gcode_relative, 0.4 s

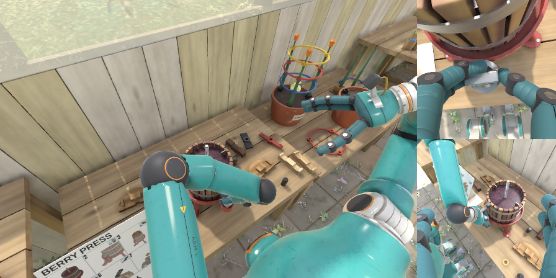R 280 -218 566, 52 66 -54, 78 -62 0, 126, tips 0 -75 146, 12 74 147, -12 74 147. L 378 -67 186, 47 6 -88, -18 -97 -17, 22, tips 0 21 144, 12 -7 142, -12 -30 147. Base. Camera 136 176 905, 56 -35 -75, -54 -84 -1

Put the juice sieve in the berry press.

T2 G91 G1 X0.6 Y0.0 Z-8.9 A0.0 B0.0 C0.0 S7.1
